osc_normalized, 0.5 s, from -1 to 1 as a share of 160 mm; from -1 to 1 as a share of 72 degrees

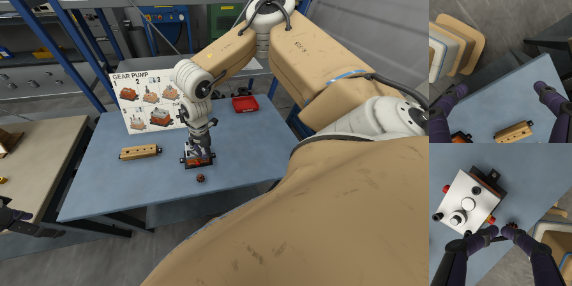R 339 -218 124, 1 0 -100, -100 -9 0, 2, tips 0 -11 146, 0 8 146. L 402 234 192, 1 -2 -100, 86 50 0, 97, tips 0 57 146, 0 -56 146. Base. Head -41 52. Camera 76 -52 599, 46 -40 -79, -66 -75 0

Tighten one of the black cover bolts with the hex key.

[-0.022, 0.077, 0.001, 0.003, 0.001, -0.153, 0.67, 0.000, 0.000, 0.000, 0.000, 0.006, 0.001, 0.000, 0.000, 0.000, 0.000, 0.000, 0.000, -0.53, 0.000, 0.000, 0.000, 0.000, 0.000, 0.000, 0.000, 0.000, 0.000, 0.000, 0.000]
